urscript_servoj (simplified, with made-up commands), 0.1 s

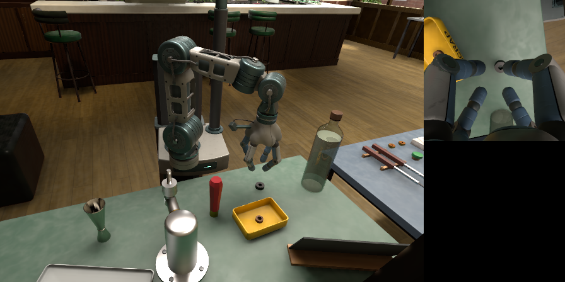R joints 2 -62 -10 117 1 73 -68, 361 229 1045, 0 -1 -100, -61 80 -1, 43, tips 0 -31 157, 30 0 157, 0 31 158, -30 0 157. Torso joints 581. Base. Camera 987 -54 1556, -82 16 -55, 17 98 4
servoj([0.0339, -1.0897, -0.1777, 2.0487, 0.0152, 1.2803, -1.1795])
rq_move(186)
set_thumb([0.000, -0.031, 0.157])
set_index([0.030, 0.000, 0.157])
set_middle([0.000, 0.031, 0.158])
set_ring([-0.030, 0.000, 0.157])
set_torso([0.581])
set_base([0.000, 0.000, 0.0000])

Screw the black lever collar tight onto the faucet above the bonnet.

servoj([0.0160, -1.1203, -0.1045, 2.1190, -0.0014, 1.1302, -1.2837])
rq_move(187)
set_index([0.031, 0.000, 0.157])
set_middle([0.000, 0.031, 0.157])
set_ring([-0.031, 0.000, 0.157])
set_base([0.000, 0.000, 0.0001])
